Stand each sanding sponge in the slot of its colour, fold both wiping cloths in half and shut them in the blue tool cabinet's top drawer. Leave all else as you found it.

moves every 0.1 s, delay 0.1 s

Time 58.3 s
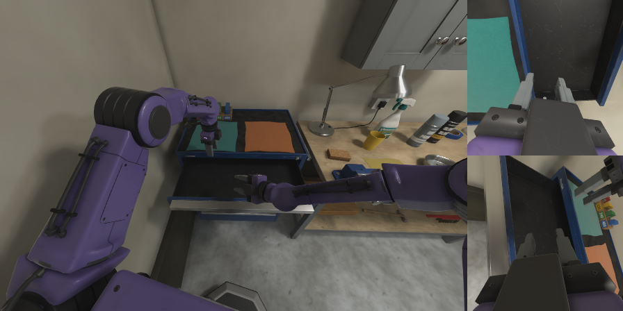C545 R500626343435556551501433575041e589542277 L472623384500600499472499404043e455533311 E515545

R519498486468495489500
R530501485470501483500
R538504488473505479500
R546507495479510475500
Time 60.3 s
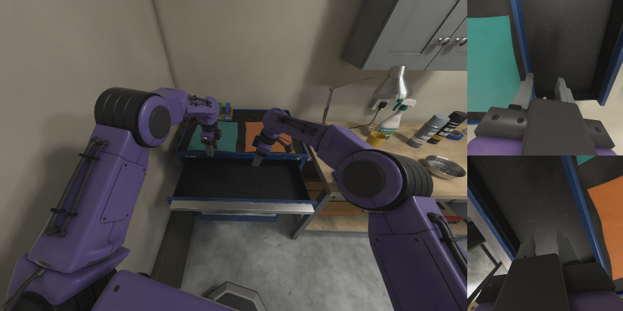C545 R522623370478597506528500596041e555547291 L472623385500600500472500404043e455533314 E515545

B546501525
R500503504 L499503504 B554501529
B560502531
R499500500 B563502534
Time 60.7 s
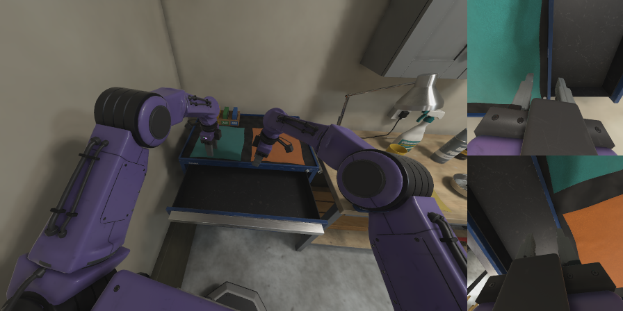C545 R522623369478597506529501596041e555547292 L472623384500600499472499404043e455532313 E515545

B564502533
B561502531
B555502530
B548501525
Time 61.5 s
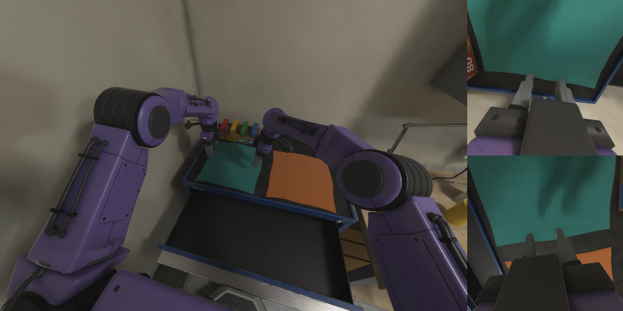C545 R522624369478597505528501596041e555547287 L472624384500600499472499404043e455532309 E515545

hold
hold
hold
hold
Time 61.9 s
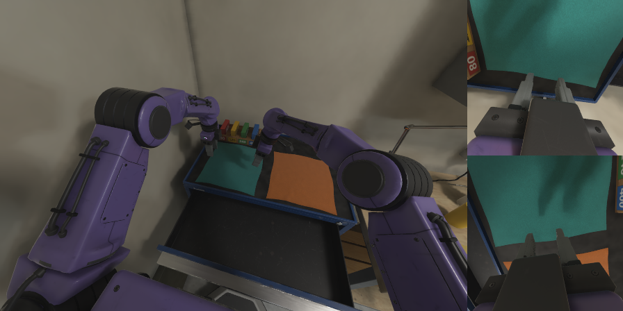C545 R522623370478597506528500596041e555547289 L472623385500600500472499404043e455533311 E515545

hold
hold
hold
R501512498 L501513498
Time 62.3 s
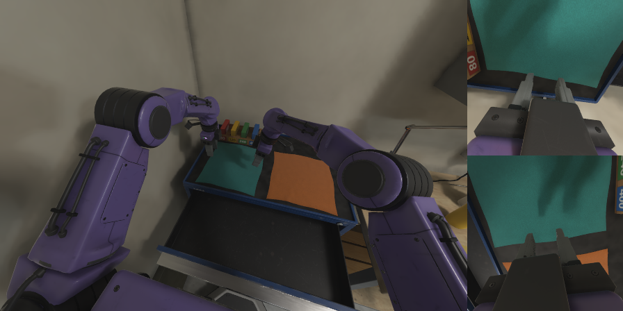C545 R522623369478597506528501596041e555547288 L472623384500600499472499404043e455533311 E515545

R503525499 L502527499
R503532499 L503534499
R503529500500499500500 L503530500
R501522499 L501523500
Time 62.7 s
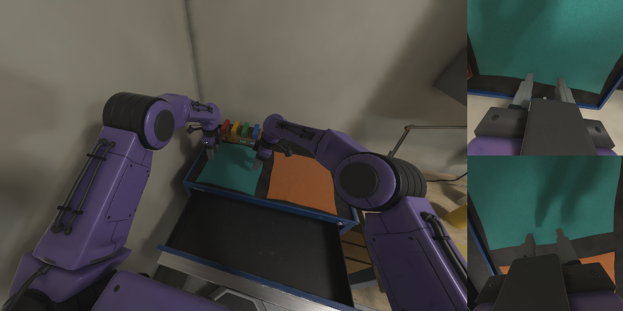C545 R523631369478597506528501596041e556551289 L473632384500600499472499404043e456537313 E515545

R500516499 L500517499
R500510499 L500509499
L500505499
L500505500500500500497
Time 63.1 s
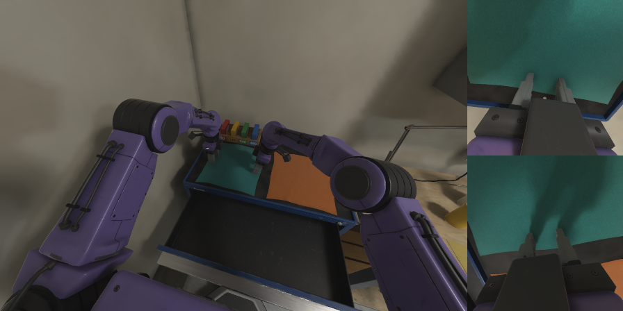C545 R523636370478597507528500596041e556554291 L473637385500600500472500404043e457539315 E515545

L500505501499500500496
hold
hold
hold
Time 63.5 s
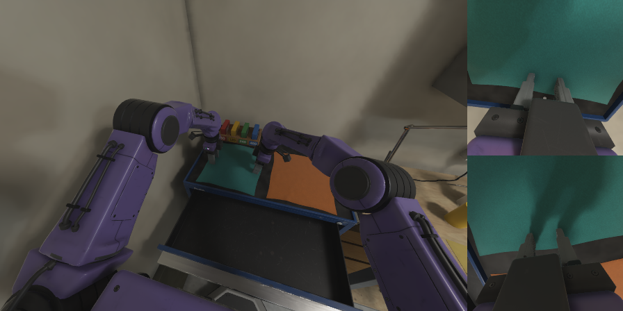C545 R523636370478597507528500596041e556553291 L473637385500600500472500404039e457539315 E515545

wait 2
R499505501 L501504501500500500503
R499504501499500500490 L501504501500500500490
R498504501 L502504500499500500490
R498504501500500500490 L502504500499500500490
hold
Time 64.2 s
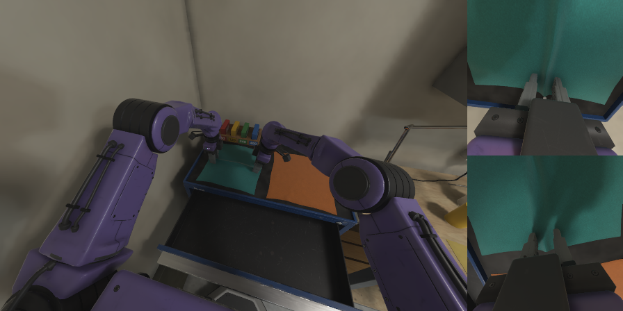C545 R523636370479597506528500596022e555553290 L474637384499600500472500404020e457539315 E515545

R498504501500500500490 L501504500500500499490
L502504500
R498504501499500501494 L502504500499500500495
R497504501499500501494 L502504500499500500495
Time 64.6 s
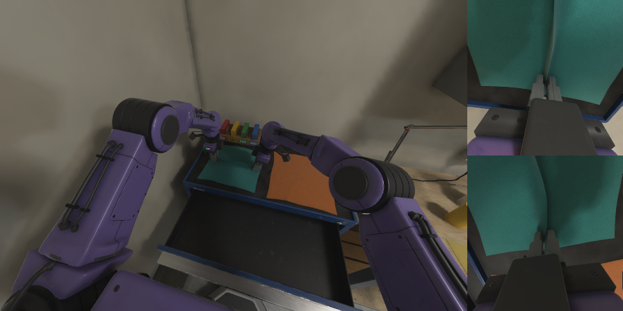C545 R523636370479597506528500596003e555553291 L474637384500600500472500404003e457539315 E515545

L502504500
hold
L501503500
R498503501
R499502501 L501501500
R499499501 L500498500
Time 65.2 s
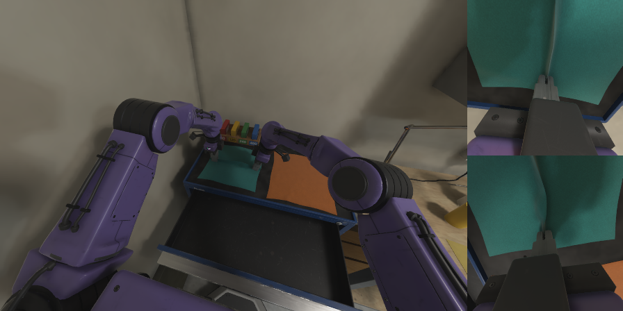C545 R522636370478597506528500596003e555554290 L474637384500600500472500404003e457539314 E515545

R501495501 L499494501
R501490500 L498489501
R502486499 L499486500
R501488499 L499489499
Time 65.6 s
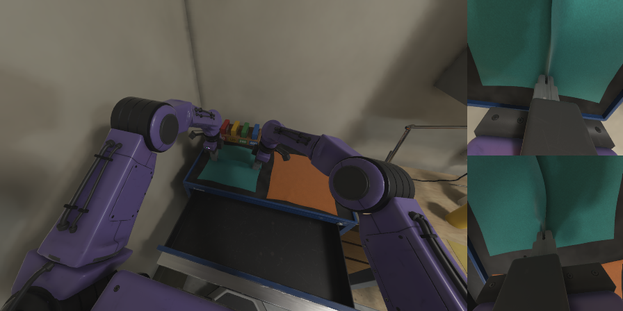C545 R522633369478597506528500596003e555552289 L474634384500600500472500404003e457537313 E515545

hold
hold
hold
hold
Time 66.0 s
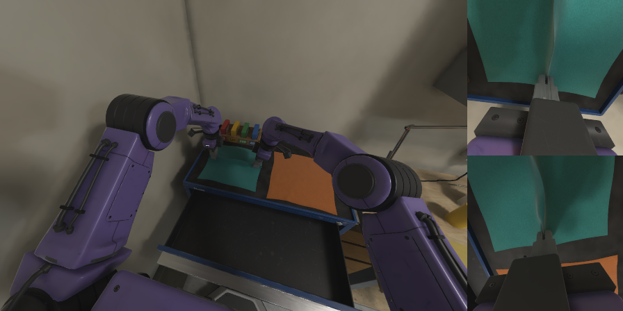C545 R523631369478597506528500596003e556551289 L474632384500600500472500404003e456536313 E515545

hold
hold
R501482496499500497500 L501482496500499500500
R502465494499500493500 L501463493
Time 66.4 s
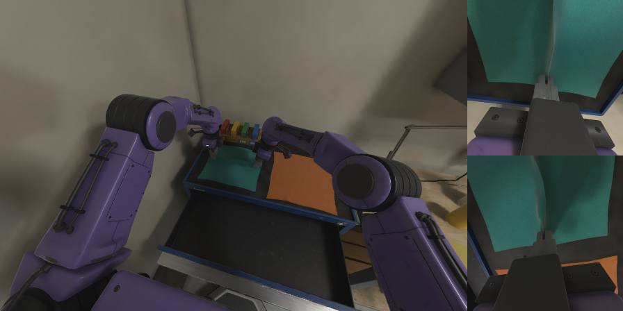C545 R523631369478597506528501596003e555550289 L474632384500600500472500404003e456535312 E515545

R502447491498499491500 L502445489
R502442487497499490500 L501440486e498468476
R501440486497499490500 L501439484500499500500e498469474
R501443483497499490500e494475487 L500441482e497470472
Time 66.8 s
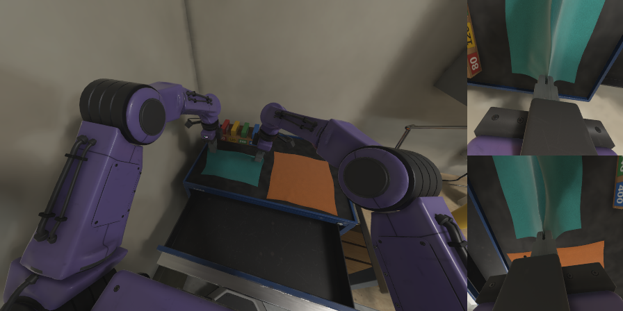C545 R523613366489599503527500596003e552540285 L475613380500600500473500404003e455524304 E515545

R498452473497499491500e499467480 L496451470
R493463459498500493500 L492462457498500501500
R488477445 L487478444497500501500
R484488437499500498500 L484489437
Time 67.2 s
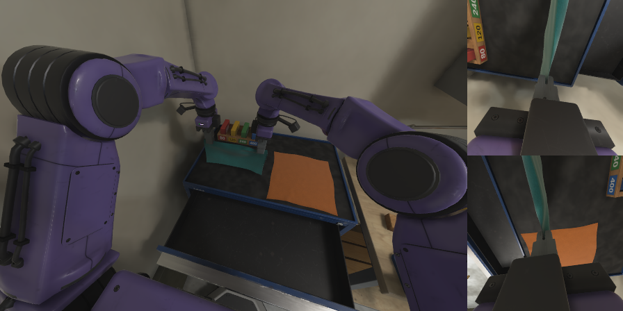C545 R521596352500600501527499596003e551525275 L472596366500600500474499404003e452511289 E515545

R483496434 L483496434497500500500
R484500438 L484500438497500501500e490478452
R488504452 L487504452497500501500e494486465
R492508468 L491508468497500501500e498493479
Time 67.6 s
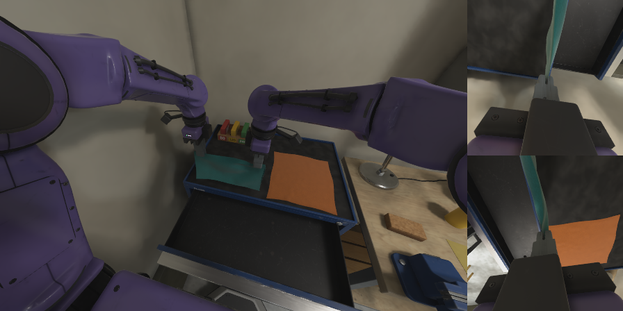C545 R516595331501600501526499596003e552512261 L466595345499600498474497404003e449503273 E515545

R495511479 L494512477496500501500e483497494
R496513483 L495514482e444501510
R495512483e504496494 L495513483e423507518
R494521485e507501503 L495521487e436512522
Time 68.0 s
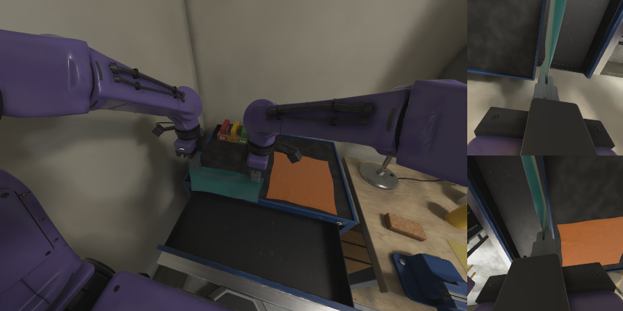C545 R514599324500600500526500597003e551510257 L464599337498600494474494404003e432503274 E515545

R495539490e504509514 L496538492499500500500e473514526
R499556495 L500555496e500514533
R503565499 L503564500498500501500
R501564494499500501500 L500564494496500501500
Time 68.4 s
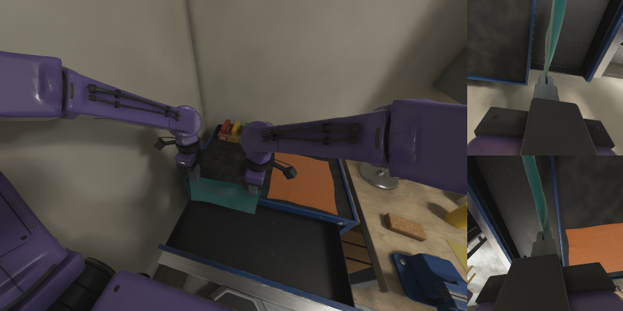C545 R513616321500600500526500596003e551514264 L464616335498600493474492404003e428508286 E515545

R495558483497500501500 L495558482493500502500
R490550469496500501500e497517518 L490551469491500502500
R489544459494500502500 L488544459489500503500
R489541455494500502500 L488541456488500503500
